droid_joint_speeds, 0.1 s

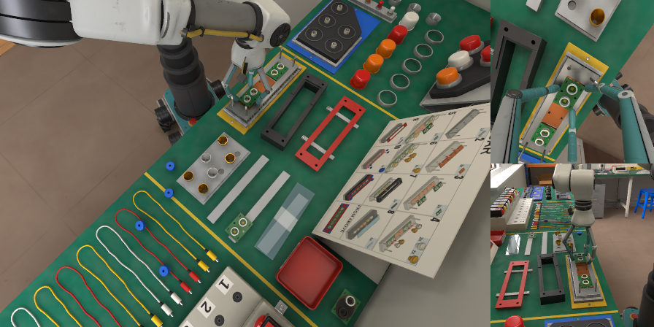R joints 123 4 -119 112 -72 58 76, 349 98 825, 0 0 -100, -94 -34 0, 59, tips 0 -36 199, 30 18 200, -31 18 200. Torso joints 255. Base. Camera 756 -139 1483, -31 17 -93, 50 87 -1

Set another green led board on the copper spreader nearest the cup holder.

[-0.02, -0.01, -0.02, -0.01, -0.02, -0.01, 0.00, 0.68, 0.000, 0.000, 0.000, 0.000, 0.000, 0.000, 0.000, 0.000, 0.000, 0.000, 0.000, 0.000, 0.00]
